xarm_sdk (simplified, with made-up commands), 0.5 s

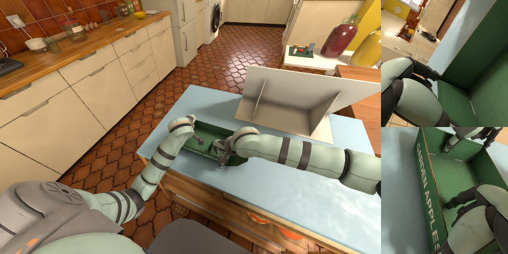R 426 100 16, -23 6 -97, 66 74 -11, 55, tips 15 -6 103, 14 86 104, 5 37 63. L 519 257 41, 22 25 -94, -96 -11 -26, 59, tips 15 9 103, 13 -89 104, 5 -37 62. Base. Camera 139 34 545, 56 33 -76, 44 -90 -7
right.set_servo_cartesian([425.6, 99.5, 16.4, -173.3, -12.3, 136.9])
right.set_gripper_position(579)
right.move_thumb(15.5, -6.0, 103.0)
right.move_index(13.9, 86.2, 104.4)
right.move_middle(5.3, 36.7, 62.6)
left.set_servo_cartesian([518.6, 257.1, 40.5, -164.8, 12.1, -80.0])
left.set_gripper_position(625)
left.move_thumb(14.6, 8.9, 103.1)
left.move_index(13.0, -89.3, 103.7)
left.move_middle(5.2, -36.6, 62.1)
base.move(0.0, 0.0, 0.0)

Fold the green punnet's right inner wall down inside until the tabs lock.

right.set_servo_cartesian([424.4, 96.4, 1.5, -169.4, -11.9, 135.7])
right.set_gripper_position(463)
right.move_thumb(12.7, -10.0, 103.0)
right.move_index(10.5, 73.9, 106.2)
right.move_middle(5.3, 37.2, 62.3)
left.set_servo_cartesian([527.7, 244.9, 28.9, -165.4, 13.1, -96.7])
left.set_gripper_position(474)
left.move_thumb(-3.7, 2.1, 101.1)
left.move_index(13.2, -89.2, 103.8)
left.move_middle(5.2, -36.6, 62.0)
